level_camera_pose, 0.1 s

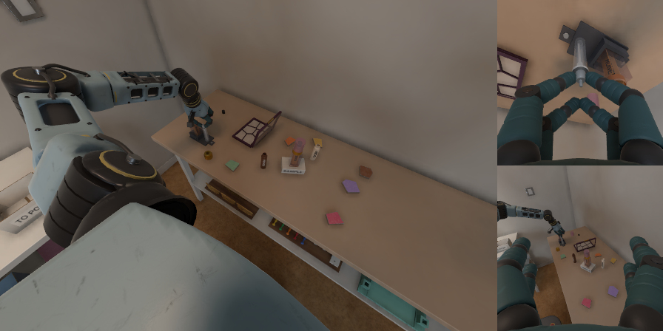R 392 147 106, -55 17 82, 84 11 54, 112, tips 19 -66 131, 19 66 131, -19 66 131, -19 -66 131. L -187 514 604, 5 94 34, -99 0 14, 8, tips 19 13 131, 19 -11 131, -19 -6 131, -19 6 131. Base. Camera 620, 0 81 59, 100 0 0
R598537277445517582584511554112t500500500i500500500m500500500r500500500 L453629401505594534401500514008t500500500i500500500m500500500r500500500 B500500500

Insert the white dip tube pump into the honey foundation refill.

L453629401505594534401500514000t500487494i500519491m500517491r500483491
